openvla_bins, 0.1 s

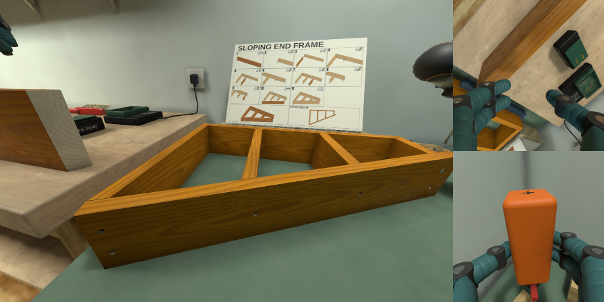R 670 -166 399, 94 9 34, 28 41 -87, 35, tips 0 -24 143, 12 28 147, -12 28 147. L -353 -172 232, -1 70 71, -49 -62 61, 44, tips 0 31 145, 12 -30 147, -12 -30 147. Base. Head 0 25. Camera 232, 0 -91 -42

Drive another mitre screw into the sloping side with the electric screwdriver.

128 122 126 128 128 128 41 128 128 128 128 128 128 128 128 128 128 128 128 128 128 128 88 128 128 128 128 128 128 128 128 128 128 128 128 128 128
